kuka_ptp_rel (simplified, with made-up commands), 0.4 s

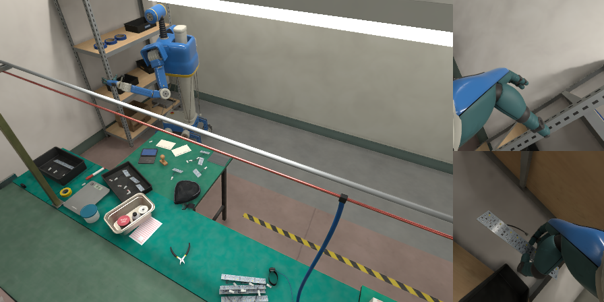R joints -34 59 8 129 -23 -35 83, 464 -453 866, 65 -18 -74, 71 -19 68, 13, tips 17 28 106, 17 66 107, 6 45 63. L joints -19 18 39 122 97 -49 39, 442 391 972, 58 -81 10, -81 -58 5, 96, tips 15 12 123, 21 -106 124, 4 -106 125. Torso joints 536. Base. Camera -954 2323 2045, 14 -73 -67, -98 -18 0

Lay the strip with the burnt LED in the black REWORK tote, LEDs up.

R: PTP_REL {A1 0.46, A2 -1.24, A3 -0.78, A4 -0.77, A5 -1.06, A6 0.74, A7 -0.27}
R: GRIP(0.0)
L: PTP_REL {A1 -0.02, A2 -0.75, A3 -0.28, A4 -0.67, A5 0.39, A6 -0.20, A7 -1.55}
SET_torso({t1 -36.2})
